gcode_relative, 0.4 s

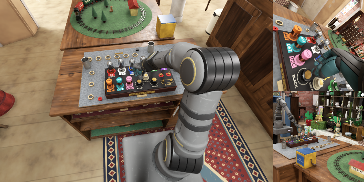R 500 67 140, 1 1 -100, 87 50 1, 10, tips 13 28 104, 17 50 105, 3 50 105. Base. Head -9 56. Camera 9 148 725, 55 -8 -83, -15 -99 0

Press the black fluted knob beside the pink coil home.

G91 G1 X0.2 Y-2.3 Z-35.5 A-0.4 B0.1 C0.1 S9.0
